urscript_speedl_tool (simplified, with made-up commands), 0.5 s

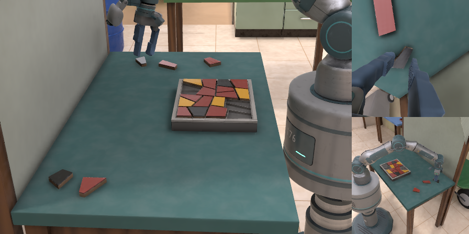R -147 559 1629, -22 97 -12, -81 -25 -53, 37. Base. Camera 604, -1 45 89, 100 2 0

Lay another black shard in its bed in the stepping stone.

speedl(in_tool([0.004, -0.001, 0.008, -0.01, -0.01, 0.16]), a=5)
rq_move(149)
set_base([0.000, 0.000, 0.000])
